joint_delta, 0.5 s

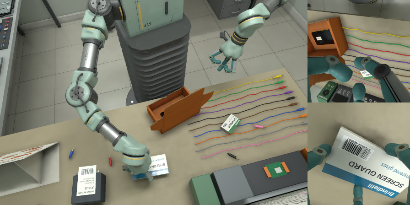R joints 73 35 -83 62 109 -98 -18, 605 -305 49, 0 0 -100, 26 97 0, 94, tips 0 -56 147, 48 26 146, -47 26 146. L joints 98 59 -98 130 120 -81 28, 382 187 205, 2 -31 -95, -41 87 -29, 9, tips 0 0 147, 17 -10 108, -17 -9 109. Torso joints 397. Base. Camera 815 -277 944, -47 14 -87, 40 91 -7

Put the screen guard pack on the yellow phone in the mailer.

R555623500678573417551485t500506500i487496499m513495499 L500500500501500500501500t500500501i499500500m500500500 B500500500
